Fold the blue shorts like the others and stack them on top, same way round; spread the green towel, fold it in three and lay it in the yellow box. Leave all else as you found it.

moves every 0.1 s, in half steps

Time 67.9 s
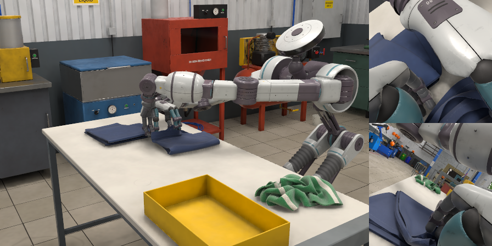C517 R482651738525589461547454425039t521527653i529587654m506587655e520645858 L457651724521592467549461422034t521469653i530414654m506416654e565597706

R497498505503500504500t500502500 L496498504504500502500
R496496507505498503500m500499500 L494498508504502502500i500501500
R494498508 L496498509504500502500
R494498508504500502500 L496498509504500502500
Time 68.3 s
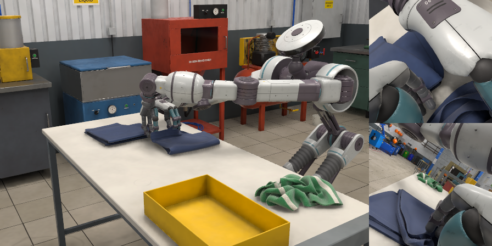C517 R481651739524590464548456424038t521529653i529587654m506587655e520643858 L456650725519593469550463421035t522470653i530414654m506415655e565597706

R494498508504500504500 L495498506504500502500
R495496511506500505500 L493498510505500503500m500499500
R495496511509500504500e495480506 L494498513506500505500m500498500
R490496515511500505500 L490498515508500506500
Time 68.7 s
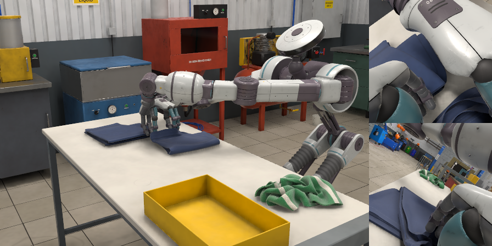C517 R480650742521592468549461422037t521529653i529586654m506587655e519641859 L455650728517595472550468420035t522470653i530414654m506416654e565598706

R487496518510500507500 L488496514509500504500m500498500
R485496521510500507500 L488496519509500504500
R487496522510500507500 L487496521508500506500
R487494521512500508500 L488494519510500507500
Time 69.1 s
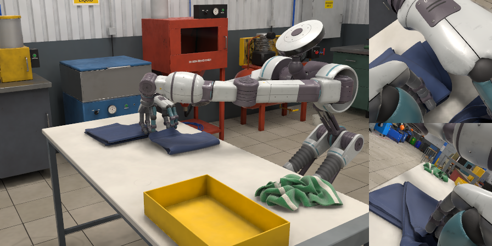C517 R476649746516595474551470419037t521529653i529586654m506587655e518637860 L452649732513597478552475418035t522470653i530415654m506414654e565599706

R488494519513500506500 L489492517510500507500
R491492513513500506500 L491492513508500506500
R493492510512500508500 L494490508509500504500
R496486504512500508500 L497484505511500505500
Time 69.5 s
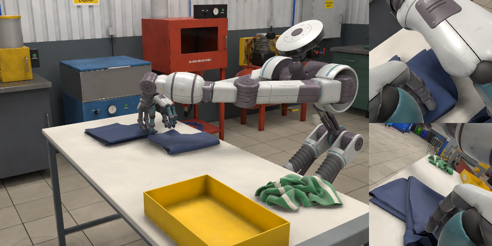C517 R474648750511598483552479417037t521529653i529586654m506587655e517634860 L450647735509598485552482417035t522470653i530415654m506414654e565599705

R498478504512500508500 L497478501510500507500e506492470
R500472500512500508500 L497474501508500506500e508484475
R500466500510500507500 L500468500509500504500e509480478
R500462500511500505500 L501466503511500505500e506486474
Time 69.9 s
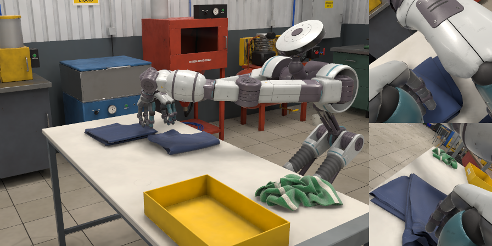C517 R474643751506599491553489416037t521529653i529586654m506587655e515629858 L450642736505599491553490416036t522470653i530415654m506414654e567597700

R500464500511500505500 L500468500509500504500
R501478498 L501480498505500503500
R500490500504500502500
hold
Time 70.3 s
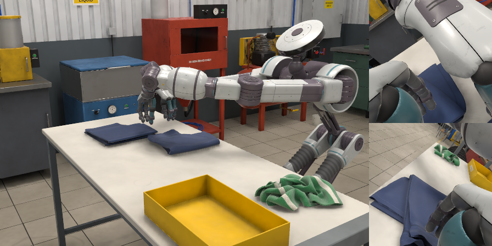C517 R474638751503600496553495415037t521529653i529586654m506587655e514626856 L450638736503600495553494415036t522470653i530415654m506414654e568595697

hold
R514500489t500498500i500502500m500502500 L509498487502500501500t500501500i500498500m500498500
R530498477501500503500t500495500i500506500m500506500 L521496470504500502500t500505500i500494500m500495500
R544496466504500504500t500492500i500509500m500509500e497494492 L530494453504500504500t500508500i500491500m500492500e530500417
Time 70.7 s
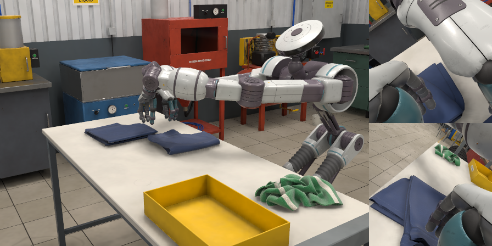C517 R476638749503600496553495415041t521527653i529589654m506589655e514626856 L452637733502600496553495415039t522472653i530412654m506412654e570596691

R552494459505500503500t500490500i500510500m500510500e495492488 L536496446505500503500t500511500i500490500m500490500e538500416
R558494455505500503500t500490500i500509500m500509500 L541496440505500503500t500511500i500490500m500490500e542506411
R564498452505498503500 L545498437507500504500e548516408
R567500446507498504500 L547498432507500504500e551518411
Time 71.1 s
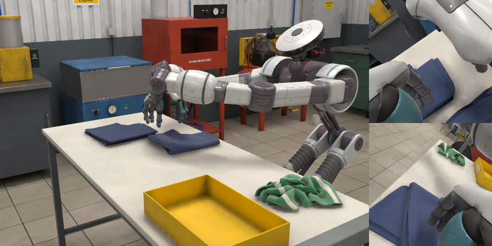C517 R488637740500600501553500415064t521516653i530600654m506600655e512625852 L460637722499600499553500415063t521484654i530400654m506400654e578597672

R572498442507500504500 L550498427508500502500e555518418
R572498440504500504500 L551500425510500503500e555518420
R572500440504500504500 L551500425509500504500
R570504441507500504500 L551504425509500504500
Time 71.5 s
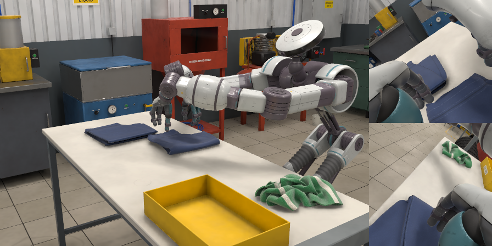C517 R503636727496600505553506416066t521515653i530601654m506601655e510625843 L471636707496600505553507416066t521485653i530399654m506399654e591601655

R568508440507500504500 L550510427507500504500
R564516443505500503500 L547516429508500502500e556524445
R561520445505500503500 L543520436508500502500e553524453
R554520451505500503500 L538522441507500504500e550528458
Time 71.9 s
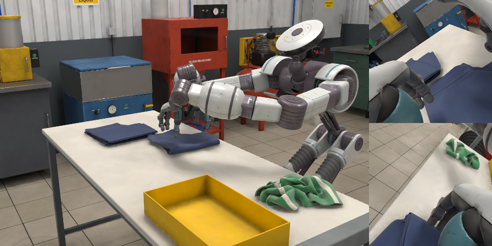C517 R517639715494599511553512416066t521515653i530601654m506601655e509625831 L480639692493599510553513416066t521485653i530399654m506399654e603607642

R547522456 L535524448505500503500e542524465
R538520463501500503500 L529520456505500503500
R532518471501500503500 L523516467
R519508485502500501500 L514510480
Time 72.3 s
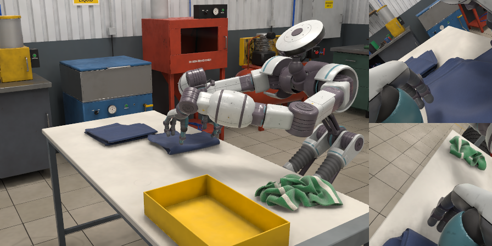C517 R525643707492599513553515416066t521515653i530601654m506601655e509627823 L487643683490599514553517417066t521485653i530399654m506399654e611612636

hold
hold
hold
R500504500 L498504499
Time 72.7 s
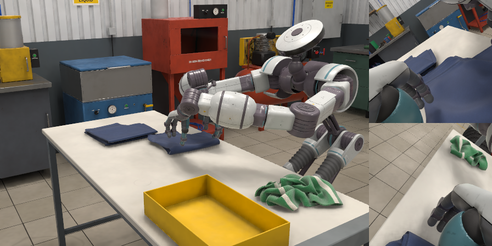C517 R526644707492599513552516416066t521515653i530601654m506601655e509627822 L487644682491599514553517417066t521485653i530399654m506399654e612612635

R499508497 L498508499502500501500
R498516499 L499514502
R496520498e501504507 L499520502
R496524500 L499524502
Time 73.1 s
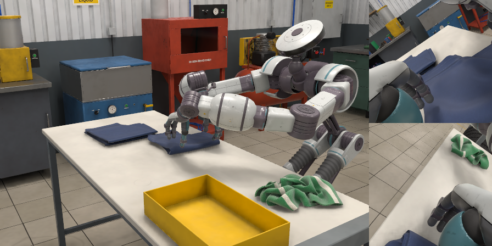C517 R526647706492599514553516416066t521515653i530601654m506601655e509628823 L487646682490598515553518417066t521485653i530399654m506399654e612614635

R496526498 L499526502
R496530498 L498528504
R496528498 L498526504
R496526500 L499524502
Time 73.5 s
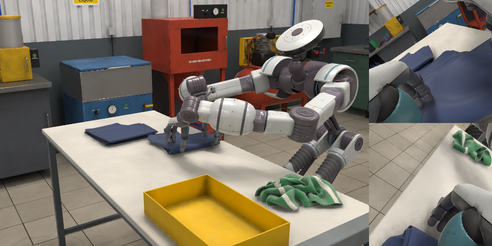C517 R525652706492599514553516416066t521515653i530601654m506601655e510631824 L487652683490598515553518417066t521485653i530399654m506399654e612617636

R496522498 L499522502e500506500
R498516499 L499518502e500504500
R498510499498500499500 L500510500e500502500
R500506500 L500506500
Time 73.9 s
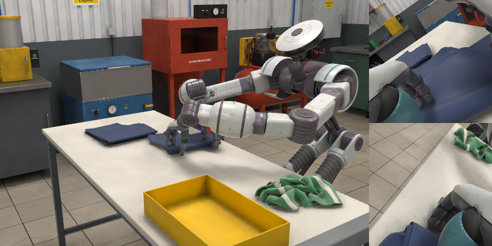C517 R524656706492599513553515416066t521515653i530601654m506601655e510633824 L487656683490598515552518417066t521485653i530399654m506399654e612618636

R500502500
hold
hold
R498502504496500498500t501506500i500496500m500496500 L498504504498500499500t500494500i500504500m500503500
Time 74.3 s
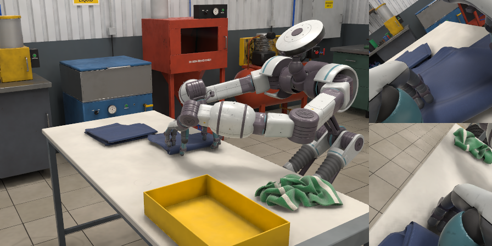C517 R524656706493599513553515416066t521515653i530601654m506601655e510633825 L486656683490598515553518417066t521485653i530399654m506399654e612618636

R495504506493500496500t501507500i500495500m500495500 L497504505496500496500t500493500i500505500m500505500
R494504508i500495500m500495500 L496504507i500505500m500505500
R494500508t500504500i500495500m500495500 L495502506500500500500t500495500i500505500m500505500
R497500505502500501500t500503500i500495500m500495500 L496502503503500504500t500496500i500505500m500505500
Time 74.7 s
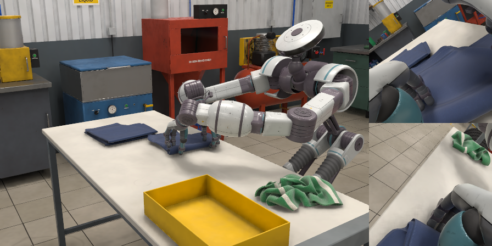C517 R523657707494599510553511416052t522522653i529594655m506594655e511634828 L486656684491599513553516417052t522478654i530406654m506405654e610618637

R498500504t500503500i500495500m500495500 L498502504i500504500m500505500
R498500504504500502500t500503500i500495500m500495500 L497502505504500502500t500496500i500504500m500505500
R496500504504500502500t500504500i500495500m500495500 L495502506504500502500t500495500i500504500m500505500
R496502504504500502500t500504500i500495500m500494500 L496502504504500502500i500504500m500505500
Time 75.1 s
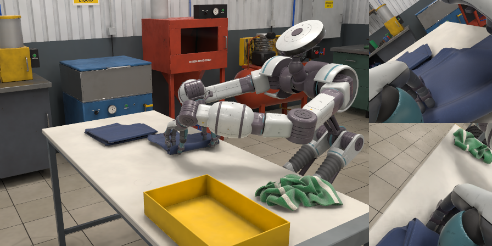C517 R522657708493599512553514416042t522526653i529588655m506588655e510634827 L485656685490598516552519417043t522475654i530411654m506410654e611619637

R496502504504500502500t500504500i500495500m500494500 L496502503505500503500t500495499i500504500m500505500
R496502507504500502500t500504500i500495500m500494500 L498502504505500503500t500494499i500504500m500505500
R497502505504500502500t500504500i500495500m500494500 L496502504507500504500i500504500m500505500
R495502506505500503500t500505500i501494500m500494500 L496502504507500504500i500504500m500505500
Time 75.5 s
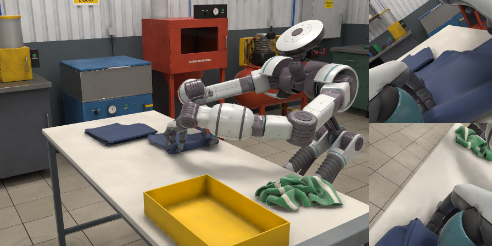C517 R522657709491599514552517416033t522530653i529584655m506583655e510633827 L484656686488597520552523418034t522470653i530416654m506416655e611621637

R495502506505500503500t500505500i501494500m500493499 L498504504506500505500t499497500i500504500m500505500
R496504507505500503500t499505500i500494500m500493500 L498504504506500505500t499496500i500504500m500505500
R496506507507500504500t499505500i500494500m500494500 L496504504509500504500i500504500m500506500
R496504504508500506500t500505500i500494500m500494500 L495506506511500505500t500495500i500504500m500506499
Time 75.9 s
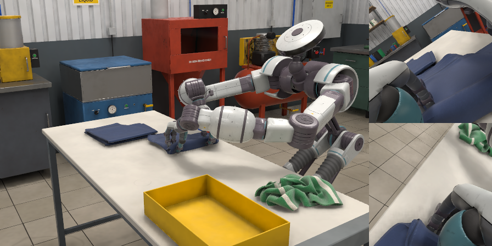C517 R521657711489598518552522417022t521535654i530577655m506576655e510631826 L484656687484596525551529419028t522469653i530421654m506421655e612624637

R496502503508500506500t500506499i500493499m500493499 L496506504512500508500t500494500i500504500m500506499
R496502504510500507500t500507499i500492499m500498499 L496506504510500507500i500504500m500506500e509520500
R496504504511500505500i500493500 L494508508511500505500t499493500i500505500m500505500
R496504504511500505500t500506500i500493500 L494508508507500504500t499493500i500505500m500505500
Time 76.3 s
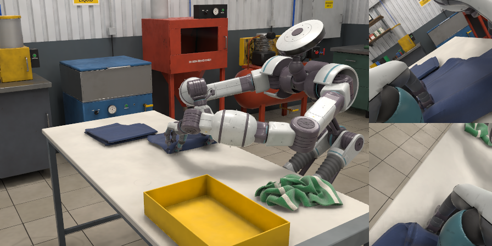C517 R521657711485596525551529419014t521539653i530572656m505575655e509629824 L483655688481593531550537421019t522466654i530426655m506427655e613628637

R496502503509500504500t500505500i500498499 Lt499493499i500505500m500506499
Rt500506499 Lt499492499i500506500m500506500
R496504503t500508499 L495506506t499497499i500506500m500506500
Li500507499m500507499
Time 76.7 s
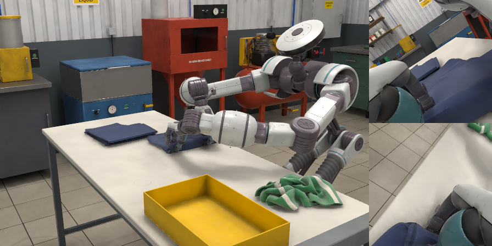C517 R521656712483595528550533420012t521542654i530573656m506576655e509628822 L483655688480593531550537421013t522465654i530431655m505432656e613628637

Rt501506499i500494499m500497499 Li500508499m500508499
Rt502516495i499486496m501492498 Li500507499
Rt503526490i499479492m501489495 Lt500495499m501503498
Rt504529488i499479491m501488495 Lt500484496i499508496m501506496
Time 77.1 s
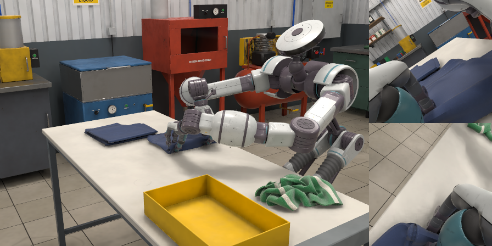C517 R520656712483595528550533420005t521546653i530570655m506573655e509628822 L483655688480593531549537421010t522466654i530435655m506435656e613628637

Lt502473493i499514494m501509495
Lt503465488i499519491m501512494
hold
Ri499480492 Lt502469489
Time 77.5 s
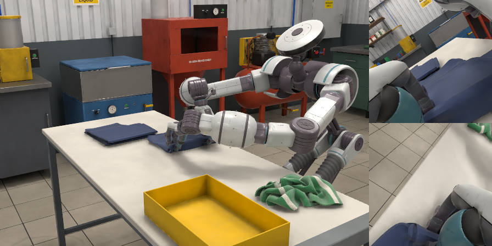C517 R520656712483595528550533420004t521547653i530570655m506573655e509628822 L483656689480593532549537421004t522461653i529436654m506437655e613629637

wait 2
Li500519492m501511495
hold
Lt503469489
Li503519492m501511494
